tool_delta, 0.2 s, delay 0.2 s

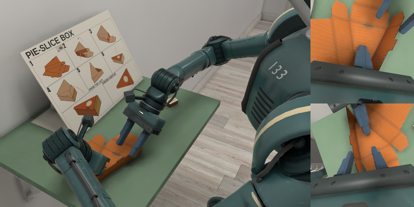R -71 585 607, -49 76 -42, -70 -6 71, 46. L -143 618 567, 25 83 50, 88 3 -48, 0. Base. Camera 635, 1 58 81, 100 -1 0

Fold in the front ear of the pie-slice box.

R461480492506500505499 L492502512499498499501 B500500500
